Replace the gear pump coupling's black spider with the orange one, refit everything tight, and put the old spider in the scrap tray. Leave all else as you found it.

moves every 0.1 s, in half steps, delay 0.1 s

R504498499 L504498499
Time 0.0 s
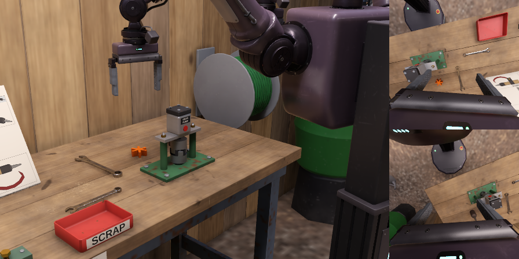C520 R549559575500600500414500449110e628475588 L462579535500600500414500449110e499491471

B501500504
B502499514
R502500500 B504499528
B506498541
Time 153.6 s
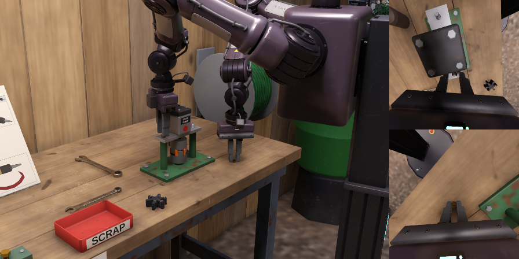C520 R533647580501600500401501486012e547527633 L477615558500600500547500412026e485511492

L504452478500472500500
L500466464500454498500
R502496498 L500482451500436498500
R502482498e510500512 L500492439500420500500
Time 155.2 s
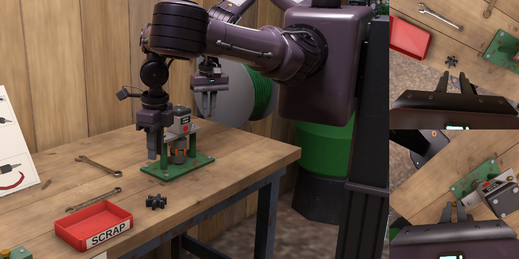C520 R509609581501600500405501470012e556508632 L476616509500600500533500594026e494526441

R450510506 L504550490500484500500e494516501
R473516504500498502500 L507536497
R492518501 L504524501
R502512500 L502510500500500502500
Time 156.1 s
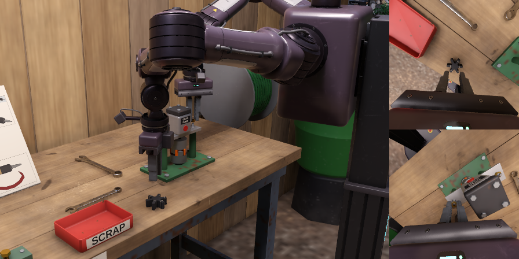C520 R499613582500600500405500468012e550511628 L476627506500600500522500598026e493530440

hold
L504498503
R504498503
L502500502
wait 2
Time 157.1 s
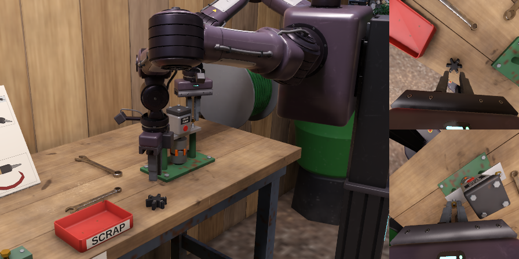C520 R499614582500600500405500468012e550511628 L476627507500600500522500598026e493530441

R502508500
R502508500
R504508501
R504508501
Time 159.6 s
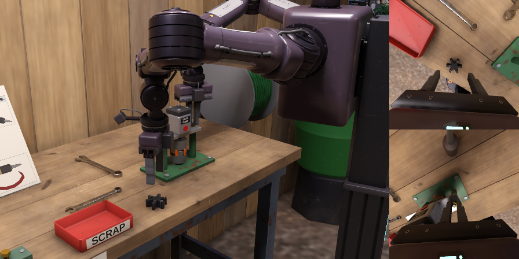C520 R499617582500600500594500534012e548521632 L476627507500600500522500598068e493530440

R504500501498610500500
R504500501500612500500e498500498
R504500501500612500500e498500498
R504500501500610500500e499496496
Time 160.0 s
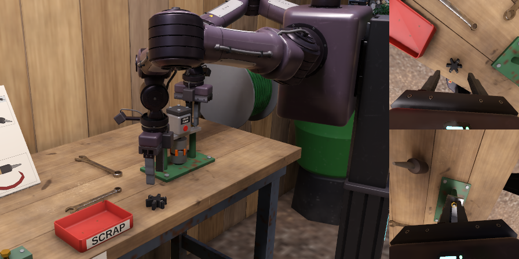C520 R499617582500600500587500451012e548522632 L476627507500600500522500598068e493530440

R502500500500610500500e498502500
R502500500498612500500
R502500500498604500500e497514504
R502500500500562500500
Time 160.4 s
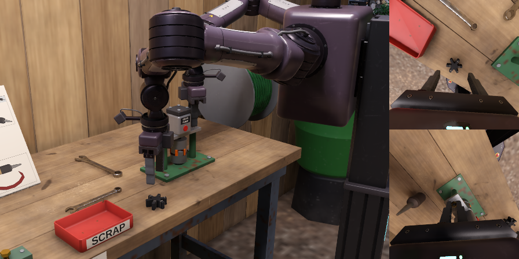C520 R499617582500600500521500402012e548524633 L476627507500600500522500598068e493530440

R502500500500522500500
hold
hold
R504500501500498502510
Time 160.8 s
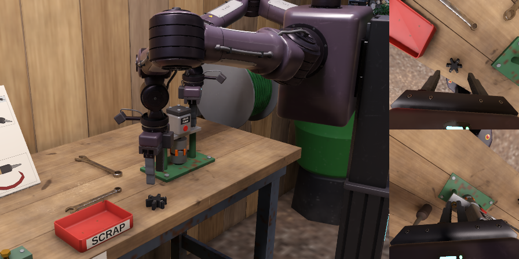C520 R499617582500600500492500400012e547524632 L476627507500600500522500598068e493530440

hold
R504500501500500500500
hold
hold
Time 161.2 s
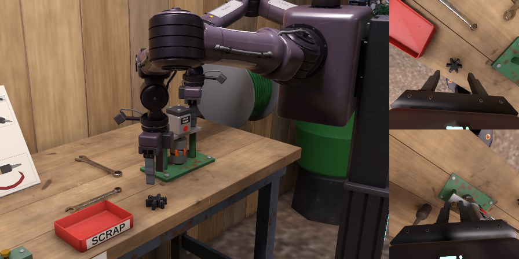C520 R499617582500600500492500400022e548524633 L476627507500600500522500598068e493530440

hold
R502498500500452500500
R502498500500402500500e500474488
R502498500500388500500
R502498500500388500500
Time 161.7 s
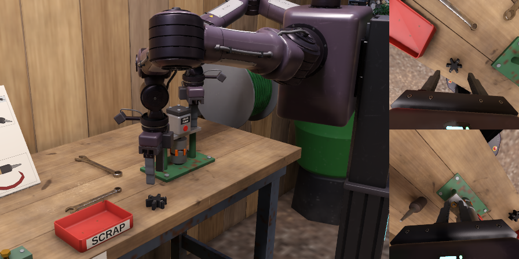C520 R499617582500600500529500404022e548521631 L476627507500600500522500598068e493530440

R504500501500386500500e500474486
R504500503500386500500
R502498500500386502500e501472482
R504498501500388500500
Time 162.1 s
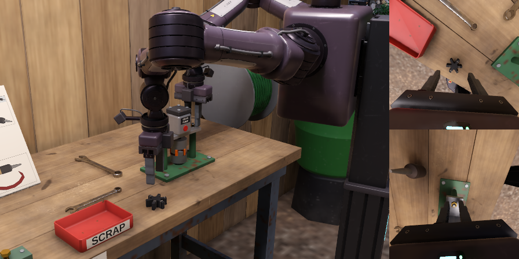C520 R499617582500600500592500460022e548515628 L476627507500600500522500598068e493530440

R504498501500388500500
R502500500500386500500e502472478
R502500502500386502500
R504498501500388502500
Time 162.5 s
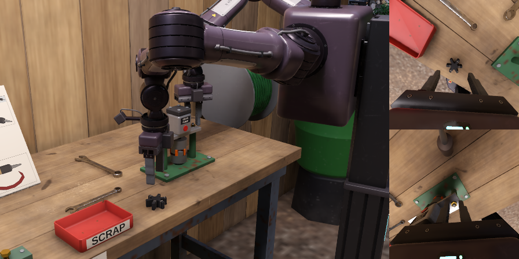C520 R499618582500600500589500545022e549509624 L476627507500600500522500598068e493530440

R504498501500388500500e501472470
R502498500500386500500e500480478
R502498500500386500500 L502498500
R504500503500388500500e498500498
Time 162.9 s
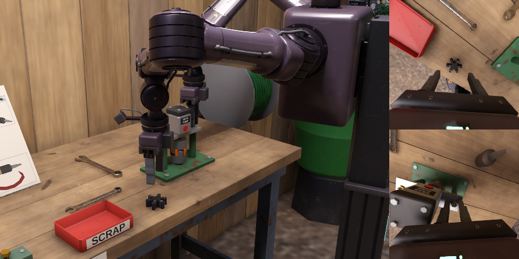C520 R499617582500600500523500597022e549503619 L476627507500600500522500598068e493530440

R504498501500388502500e497508506
R502498500500386502500e498504502
R502498500500386500500e496502497
R502500500500388500500e496502497
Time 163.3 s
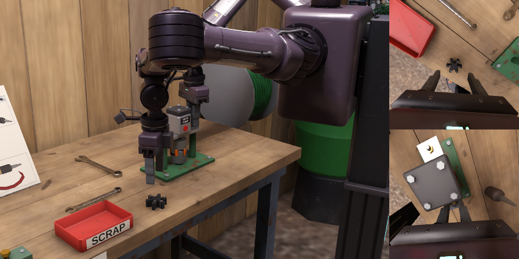C520 R499617582500600500440500580022e550503619 L476627507500600500522500598068e493530441

R502500500500386500500e496502497
R504498501500386500500e498504500
R504498501500388500500e498502498
R504498501500394500500e498504502
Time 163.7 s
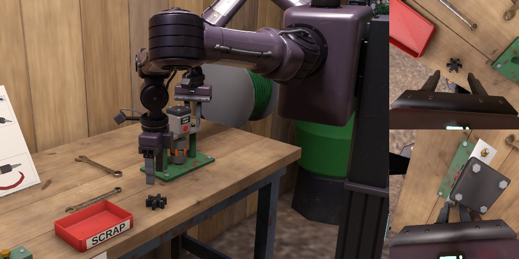C520 R499617582500600500400500506022e550503619 L476627507500600500522500598068e493530440

R504498501500434500500
R502500500
hold
hold
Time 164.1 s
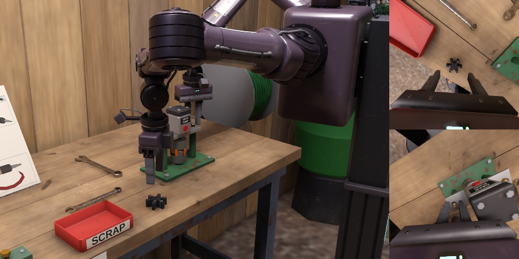C520 R499617582500600500410500457022e550503619 L476627507500600500522500598068e493530440

R504498503500500500478
hold
hold
hold
hold
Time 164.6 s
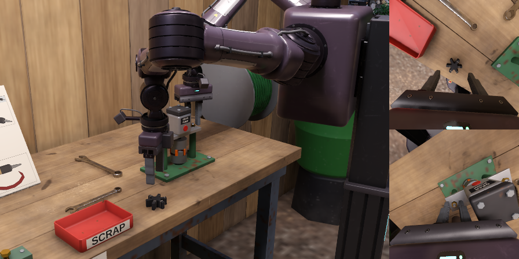C520 R499617582500600500410500457020e550503619 L476627507500600500522500598068e493530440

hold
hold
hold
R504500501500548500500
R504500501500598500500
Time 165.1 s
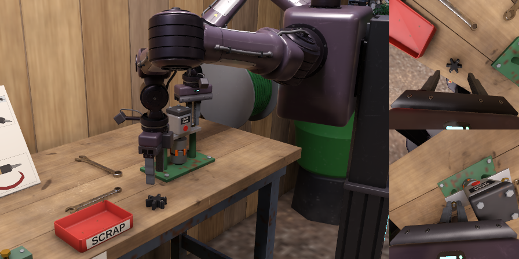C520 R499617582500600500410500457012e550503619 L476627507500600500522500598068e493530440

R504500501500614500500
R504500501500616500500
R502500500500614500500
R502500500500614500500
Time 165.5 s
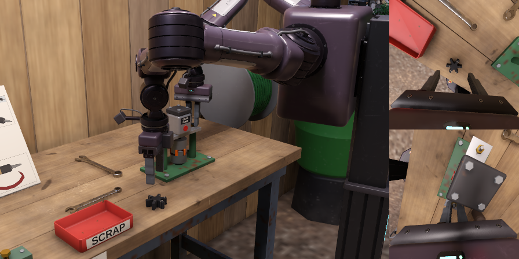C520 R499617582500600500407500536012e549509625 L476627507500600500522500598068e493530440

R504500501500614500500e495528515
R504500501500614500500
R504500501500616500500
R504500501500616500500
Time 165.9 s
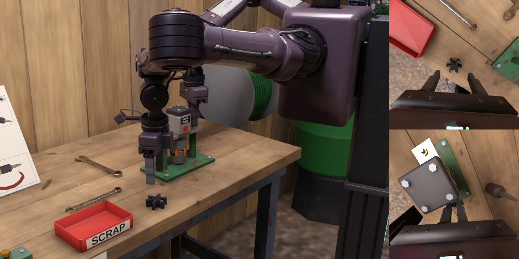C520 R499617582500600500468500595012e548516629 L476627507500600500522500598068e493530440

R504500501500614500500e494526509
R504500501500614500500
R502500500500614500500e497514504
R504500501500616500500e498502498
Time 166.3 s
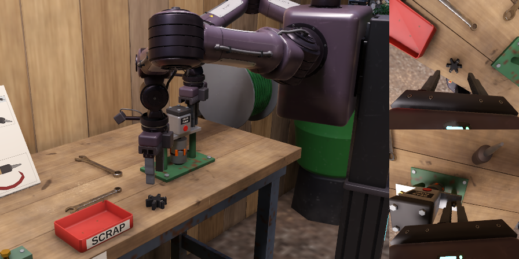C520 R499617582500600500553500585012e548522632 L476627507500600500522500598068e493530440

R504500501500616500500e498500498
R504500501500614500500e496502497
R504500501500614500500e498506502
R504500501500614500500e498500498
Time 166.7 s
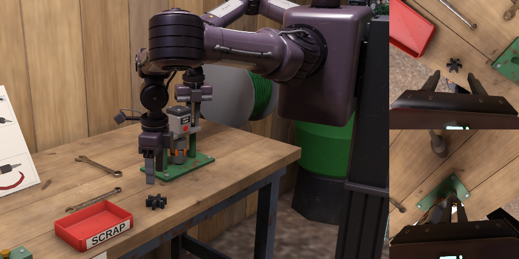C520 R499618582500600500599500512012e548522632 L476627507500600500522500598068e493530440

R504500501500614500500e498504500
R504500501500614500500e498498498
R504500501500616500500
R504500501500616500500e498500498
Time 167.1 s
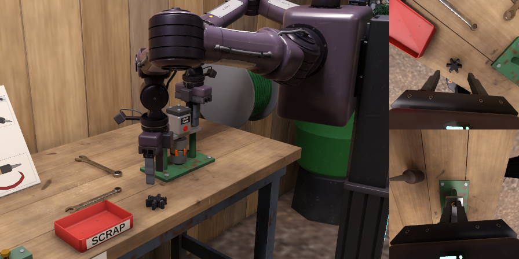C520 R499618582500600500573500432012e548522632 L476627507500600500522500598068e493530440

R504500501500614500500e498498498
R504500501500606500500
R504500501500566500500
R504500501500522500500
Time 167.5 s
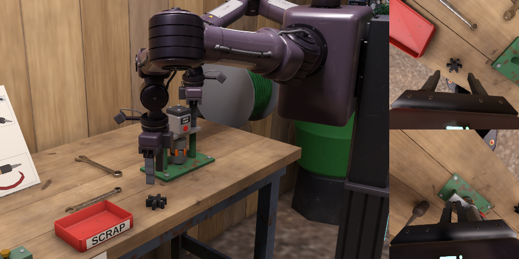C520 R499618582500600500495500400012e547524632 L476627507500600500522500598068e493530440

hold
hold
R504500501500500500510
hold
hold
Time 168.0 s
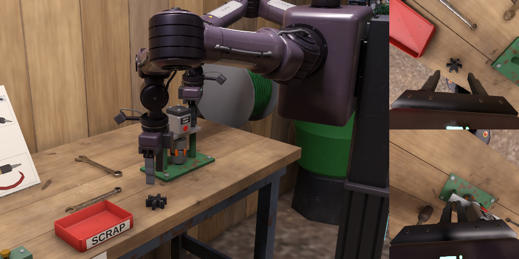C520 R499618582500600500485500401012e547524633 L476627507500600500522500598068e493530440

hold
hold
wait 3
R502498500500452502500e501484494
R502498500500404502500
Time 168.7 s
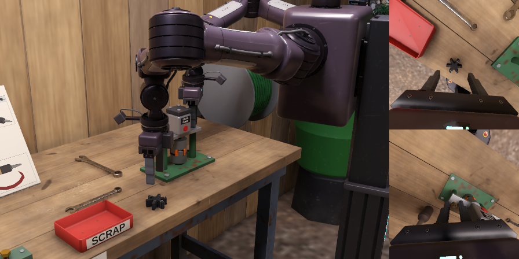C520 R499618582500600500486500401022e547525633 L476627507500600500522500598068e493530440

R502498500500388500500
R502498500500386500500e499474484
R502498500500386500500
R504498501500386500500
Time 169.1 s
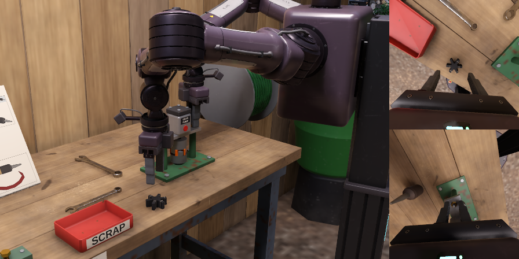C520 R499618582500600500561500421022e548519630 L476627507500600500522500598068e493530440

R504500503500388500500e501472482
R504500501500388500500
R504498501500386502500
R504498501500386502500e502472478
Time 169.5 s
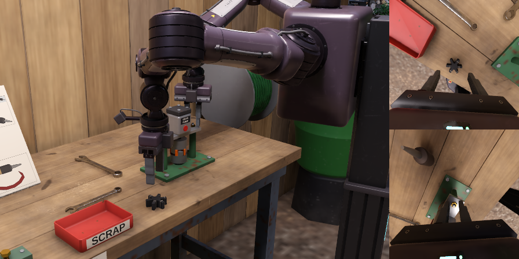C520 R499618582500600500600500495022e548513627 L476627507500600500522500598068e493530440

R502498500500386500500
R502498500500388500500
R502498500500388502500e500474474
R504500501500386502500
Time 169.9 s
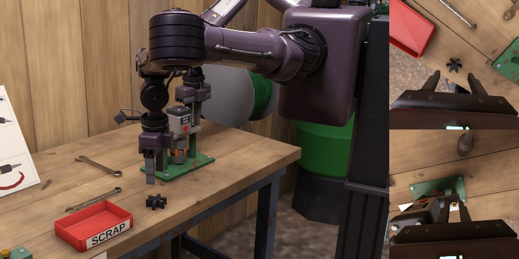C520 R499618582500600500568500574022e549506622 L476627507500600500522500598068e493530440

R504500501500386500500e498490488
R502498502500388500500e496506501
R502498502500388500500e498502500
R502500502500388502500e498502498
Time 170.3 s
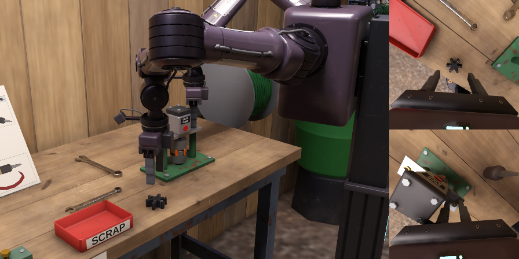C520 R499618582500600500487500599022e549503619 L476627507500600500522500598068e493530441

R504498501500386502500e498502498
R504498499500386500500e497500495
R502498500500388500500e496504499
R502500500500386500500e496502497
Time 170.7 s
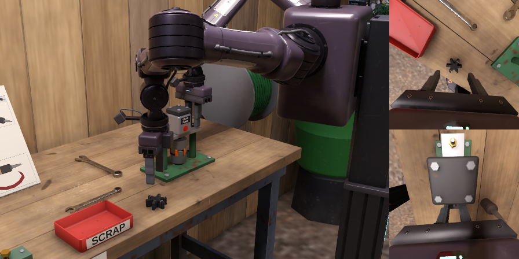C520 R499618582500600500416500554022e549503619 L476627507500600500522500598068e493530440

R502500500500386500500e497500495
R504498501500394500500e497506504
R504498501500436500500
R504500501500478500500
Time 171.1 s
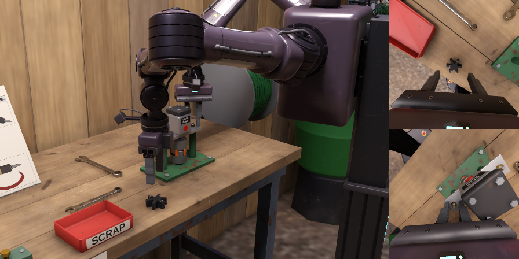C520 R499618582500600500404500472022e549503619 L476627507500600500522500598068e493530441

hold
R502498500
R502498500500502500478
hold
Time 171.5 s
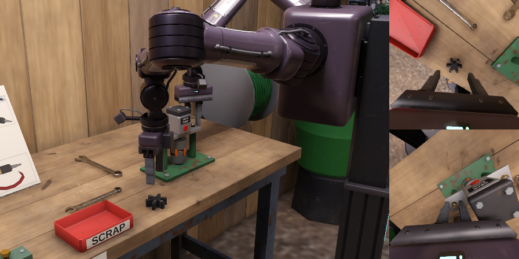C520 R499618582500600500407500463022e549503619 L476627507500600500522500598068e493530441

hold
hold
hold
hold
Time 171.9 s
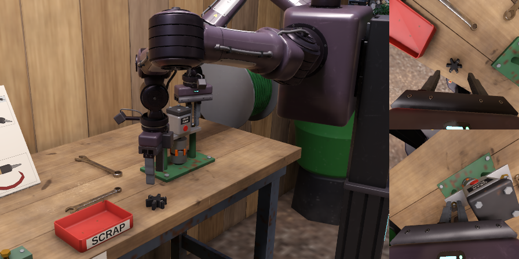C520 R499618582500600500407500463012e549503619 L476627507500600500522500598068e493530441

hold
hold
R502498500500548502500
R502498500500596502500
R504498501500612500500
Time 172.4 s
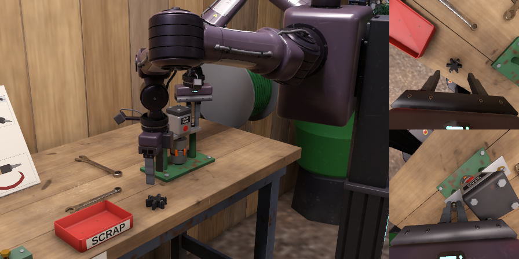C520 R499618582500600500401500488012e549504620 L476627507500600500522500598068e493530441

R504498501500614500500
R504500501500614500500
R504500501500614500500
R504500501500612500500
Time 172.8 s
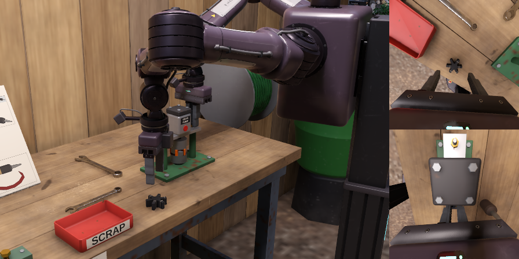C520 R499618582500600500427500568012e548511626 L476627507500600500522500598068e493530440

R504500501500612500500
R504500501500614502500e498526514
R504500501500614502500
R504500501500612500500
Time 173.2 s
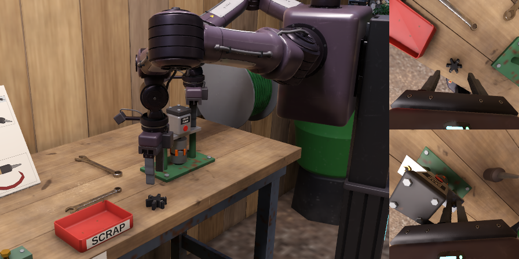C520 R499618582500600500506500600012e548518630 L476627507500600500522500598068e493530440

R504500501498614500500
R504500501498614500500e498508502
R504500501500612500500e498498498
R504500499500614500500e498504500
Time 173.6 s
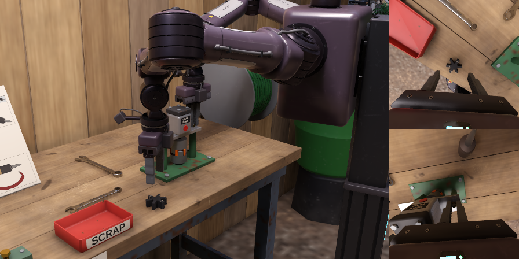C520 R499618582500600500580500560012e548522632 L476627507500600500522500598068e493530440

R504500499500614500500e498504500
R504500499498612500500e498506500
R504500499498612500500e498500498
R502500498500614500500e496502497
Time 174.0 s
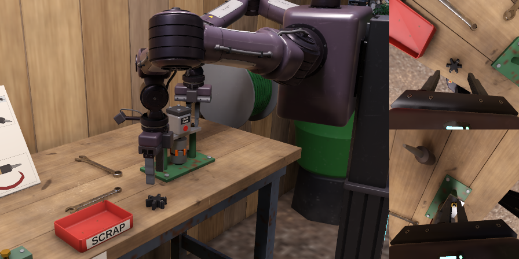C520 R499618582500600500597500477012e548523632 L476627507500600500522500598068e493530440

R502500500500614500500e498498498
R502500500498614500500
R502500500500614500500e498498498
R502500500500612500500
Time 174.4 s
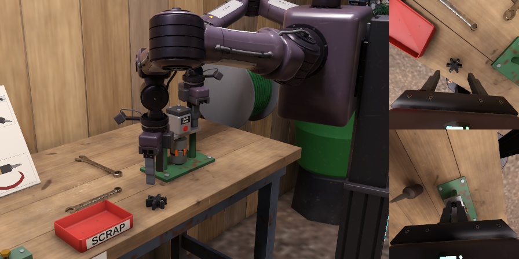C520 R499618582500600500544500410012e547523632 L476627507500600500522500598068e493530440

R502500500500604502500e499514506
R502500500500566502500
hold
hold
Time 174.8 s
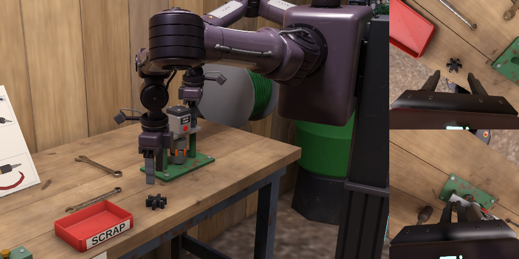C520 R499618582500600500485500401012e547524633 L476627507500600500522500598068e493530440

R502500500500500500500
hold
hold
R502500500500500500510
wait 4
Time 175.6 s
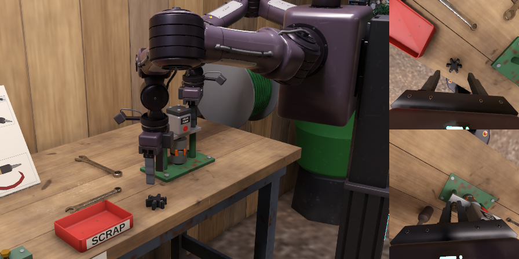C520 R499618582500600500485500401020e547524633 L476627507500600500522500598068e493530440

hold
hold
hold
R504498501500454502500
R502498500500406500500e501478492
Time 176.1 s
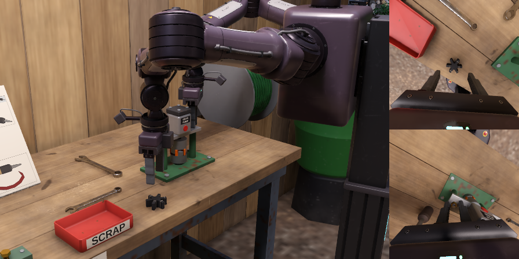C520 R499618582500600500490500401022e547524632 L476627507500600500522500598068e493530440

R502498502500392500500
R502498500500392500500
R504498501500392500500e500474486
R504498501500392500500
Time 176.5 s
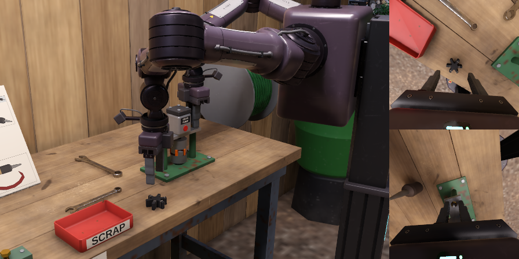C520 R499618582500600500566500425022e548520631 L476627507500600500522500598068e493530440

R504500501500392500500e499474482
R502500500500392502500
R502498500500392502500
R504498501500390500500e500472478
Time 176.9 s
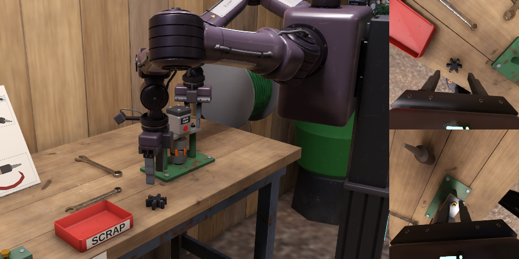C520 R499618582500600500600500498022e548513627 L476627507500600500522500598068e493530440

R504498501500392500500
R502498500500392502500
R502500500500390500500e500474474
R502500500500390500500
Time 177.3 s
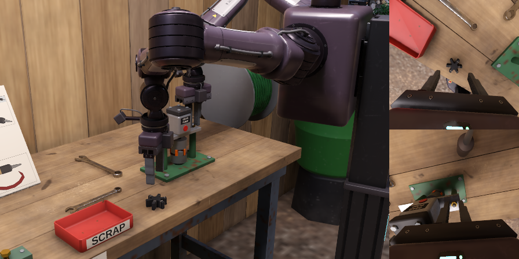C520 R499618582500600500568500573022e549508623 L476627507500600500522500598068e493530440

R504498501500392500500e500488486
R504498501500392502500e501496496
R502498502500392502500e498500498
R502498502500392500500e496504499
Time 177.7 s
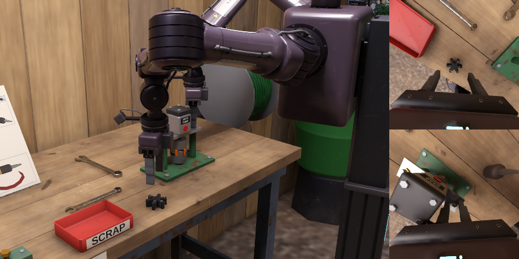C520 R499618582500600500491500600022e549504619 L476627507500600500522500598068e493530440

R502500500500392500500e496502497
R502500500500400500500e498504502
R504498501500438500500
R504498501500478500500
